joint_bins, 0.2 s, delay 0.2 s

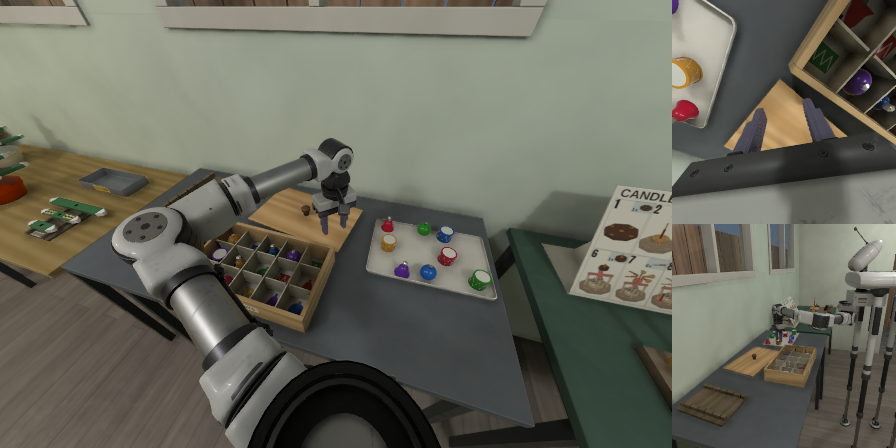R joints -59 98 86 106 81 93 100, 719 48 113, -1 1 -100, -54 84 2, 50. Torso joints 627. Base. Camera 252 6 582, 71 5 -70, 8 -100 0

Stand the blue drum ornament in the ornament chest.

151 129 130 118 128 127 114 122 128 128 128 128
